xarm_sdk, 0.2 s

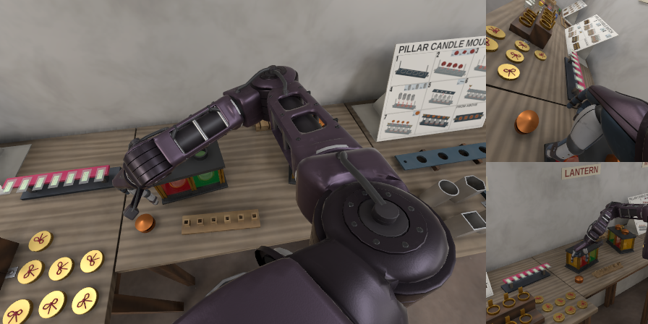R 438 -3 110, 0 -1 -100, 86 50 0, 45, tips 13 -1 104, 13 78 106, 6 36 62, -9 34 54, -18 33 48. Base. Head -40 55. Camera 106 -48 579, 44 -37 -82, -64 -77 0
arm.set_servo_cartesian([437.7, -2.8, 109.9, -179.8, 0.8, 120.2])
arm.set_gripper_position(478)
arm.move_thumb(12.8, -0.7, 104.1)
arm.move_index(12.8, 78.4, 105.5)
arm.move_middle(5.5, 36.2, 61.8)
arm.move_ring(-8.7, 34.2, 53.9)
arm.move_little(-17.8, 32.8, 48.1)
base.move(0.0, 0.0, 0.0)
head.move(-40.1, 55.2)

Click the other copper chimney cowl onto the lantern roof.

arm.set_servo_cartesian([427.1, 22.8, 64.2, -180.1, 0.3, 120.1])
arm.set_gripper_position(469)
arm.move_thumb(12.8, -0.2, 104.1)
arm.move_index(13.0, 78.6, 105.4)
arm.move_middle(5.5, 36.6, 61.4)
arm.move_ring(-8.7, 34.5, 55.2)
arm.move_little(-18.1, 32.8, 48.7)
base.move(0.0, -0.1, 0.0)
